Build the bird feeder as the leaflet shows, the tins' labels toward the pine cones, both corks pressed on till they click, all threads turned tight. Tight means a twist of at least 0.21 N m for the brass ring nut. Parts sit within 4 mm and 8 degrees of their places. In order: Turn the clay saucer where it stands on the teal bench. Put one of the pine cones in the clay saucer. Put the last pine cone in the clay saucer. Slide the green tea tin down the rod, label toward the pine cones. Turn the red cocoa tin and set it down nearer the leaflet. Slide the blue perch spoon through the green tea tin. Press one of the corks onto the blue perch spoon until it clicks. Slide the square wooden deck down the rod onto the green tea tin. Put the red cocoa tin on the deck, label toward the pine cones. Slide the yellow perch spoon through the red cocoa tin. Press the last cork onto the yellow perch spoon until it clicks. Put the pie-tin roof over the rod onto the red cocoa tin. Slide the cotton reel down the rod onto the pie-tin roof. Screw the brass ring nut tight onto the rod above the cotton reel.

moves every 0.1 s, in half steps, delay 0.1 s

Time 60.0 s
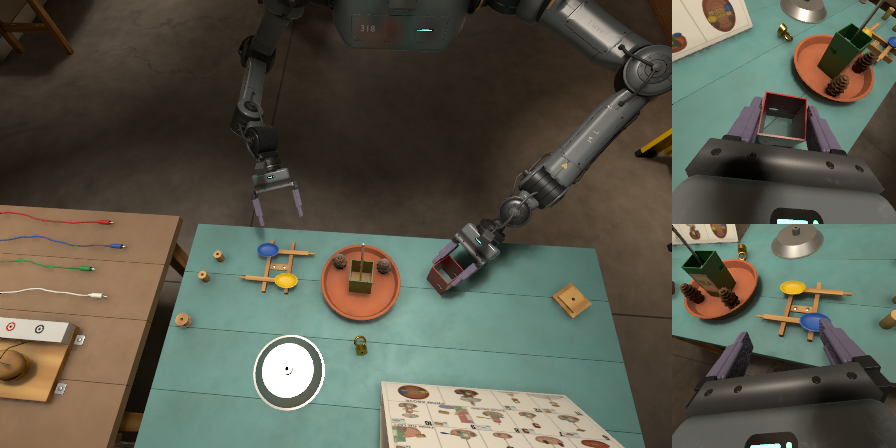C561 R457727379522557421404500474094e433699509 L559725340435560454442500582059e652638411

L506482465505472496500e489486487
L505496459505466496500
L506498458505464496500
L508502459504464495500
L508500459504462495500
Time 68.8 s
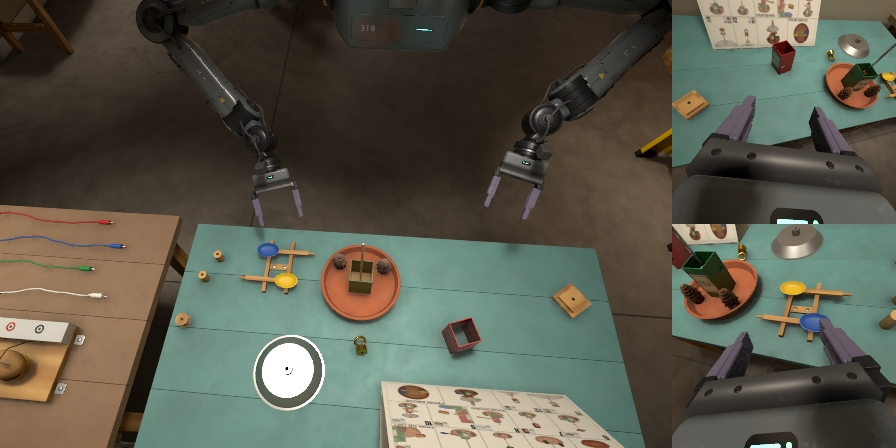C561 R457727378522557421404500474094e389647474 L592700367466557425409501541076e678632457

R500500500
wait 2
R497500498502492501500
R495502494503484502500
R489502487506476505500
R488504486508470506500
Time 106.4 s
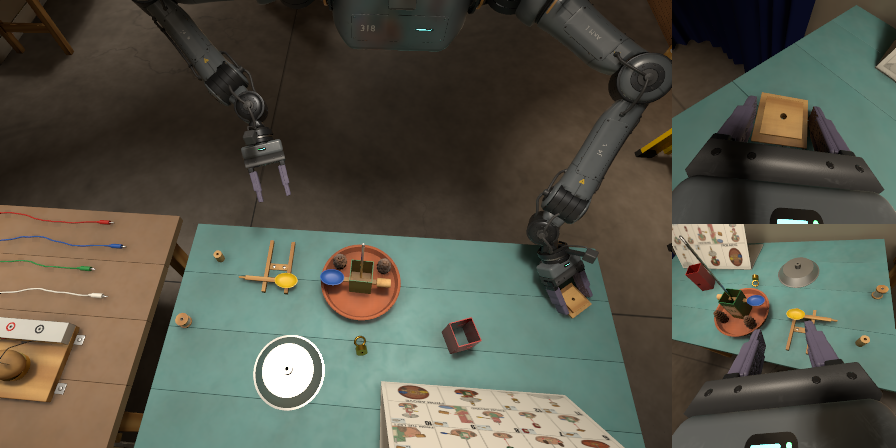C561 R456700379522557421404500473056e387633482 L644745326544557431415500447067e653647415

hold
hold
L500500500500500500493
L500500500500500500504
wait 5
L497474500500502500500
L489450502503504500500
L469448502510514500500
L446460502516526499500
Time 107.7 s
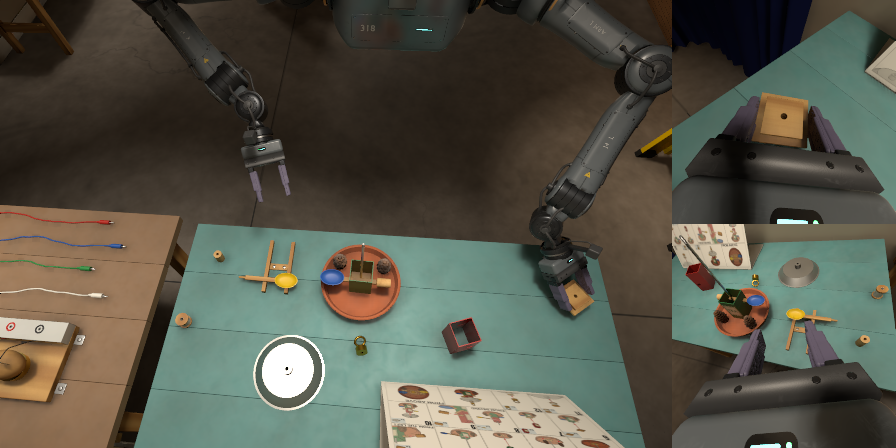C561 R456700379522557421404500473056e387633482 L640737326540560430413502451067e656642417

L433466503518532499500
L429470505520532500500
L431472506519532501500e501470496
L431472506519534501500
L431474506517534500500
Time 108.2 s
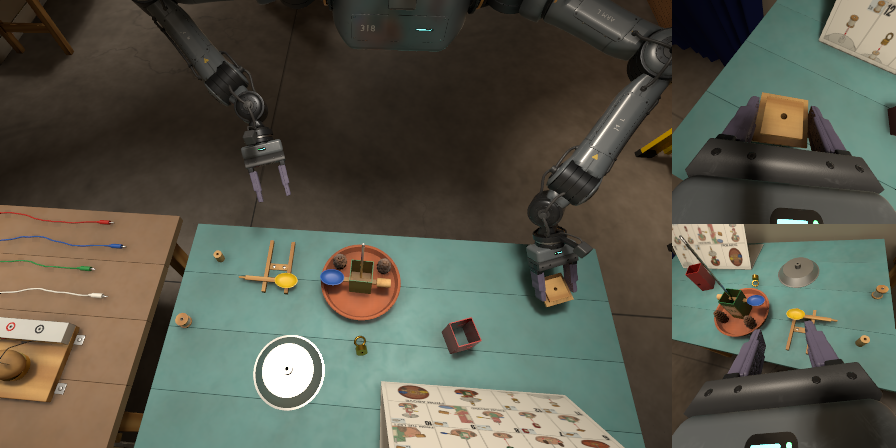C561 R456700379522557421404500473056e387633482 L622729328519572433402508481067e657634417

L429472505516534502500
L429472505516534502500
L431472506514536501500
L431470506512536501500
L431470506510536503500
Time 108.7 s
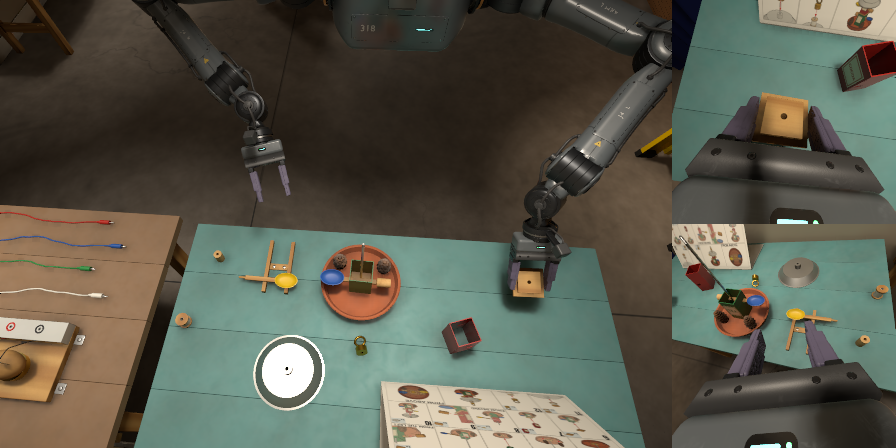C561 R456700379522557421404500473056e387633482 L602721330497580440402508515067e656629415

L430470508509536504500e489478487
L430470508508536506500
L430470508508538506500
L430470508506538505500
L431468506504536505500
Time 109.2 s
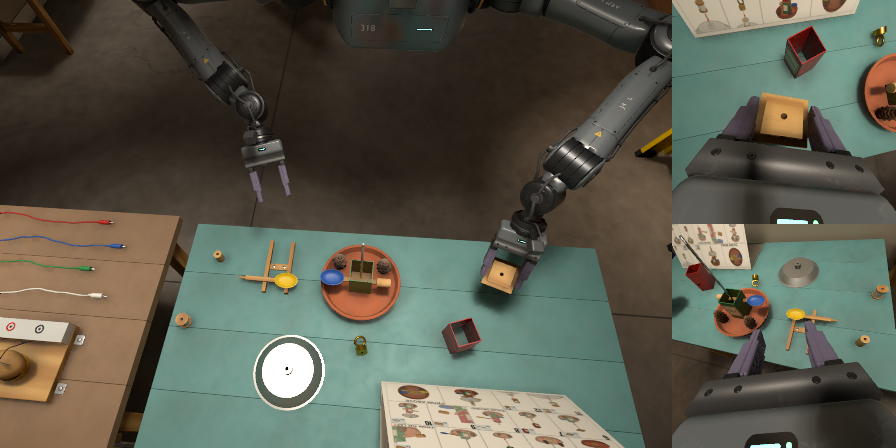C561 R456700379522557421404500473056e387633482 L583713332474584452413502549067e652625411

L432468507502536507500
L431468509503538510500
L431468509501538508500e479484485
L430468508500536510500
L431466509500536510500
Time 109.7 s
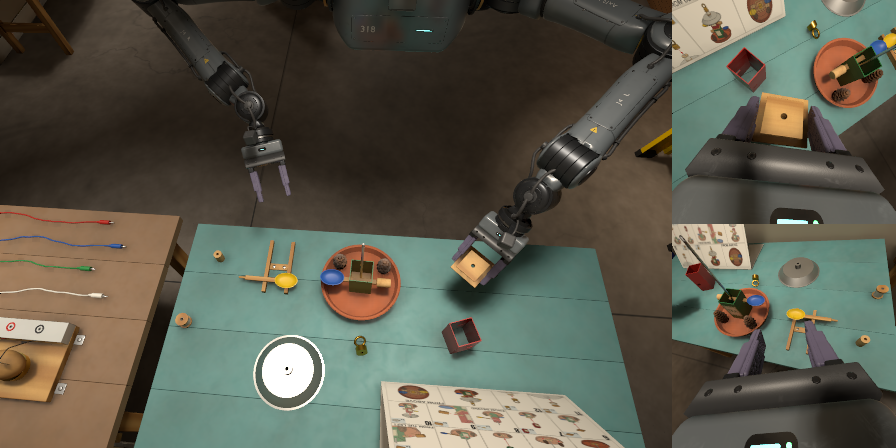C561 R456700379522557421404500473056e387634483 L564704334453582466435495576067e647621407

L432466507497536510500
L432468507496536512500
L431468509496536512500
L431466509495534514500
L431466509494534515500
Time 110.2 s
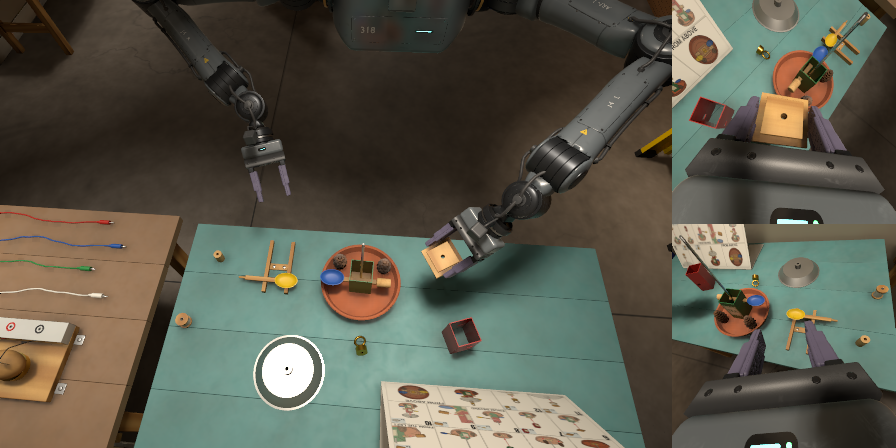C561 R456700379522557421404500473056e387633483 L543694337434574484469492595067e640620402

L433466510494534515500
L433466510493534517500
L434466509491532518500e467498481
L437466508491530518500
L440468508493528517500
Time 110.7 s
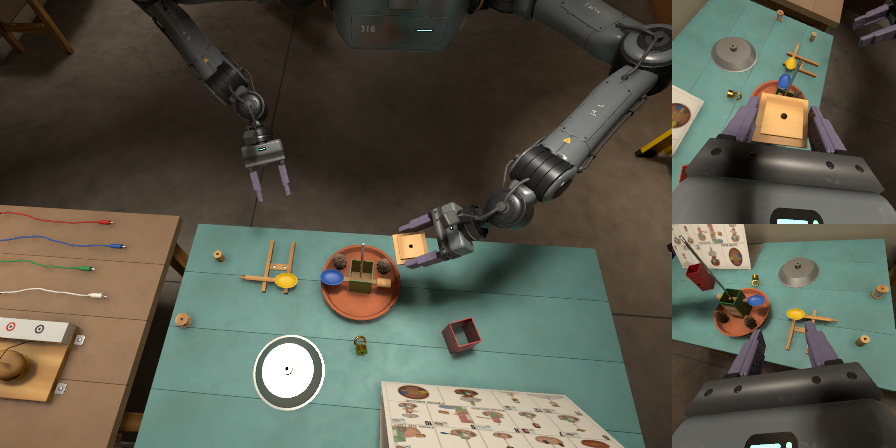C561 R456699379522557421404500473056e387632482 L527685339422563500497497600067e631620397

L452476507495524514500
L466482505496516509500
L483492503496508505500
hold
L500500500
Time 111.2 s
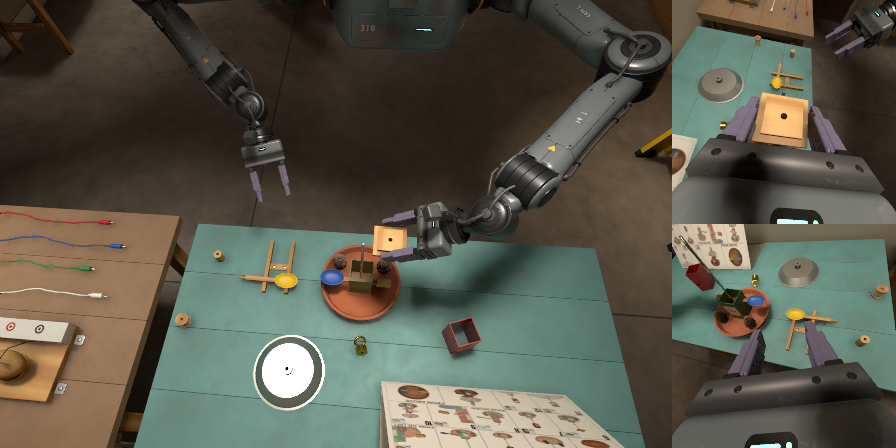C561 R456700379522557421404500473056e387633482 L519681341418557508511501599067e625621394

hold
L497498500
L484498501
L468500503502502501500
L453500503
L449498502
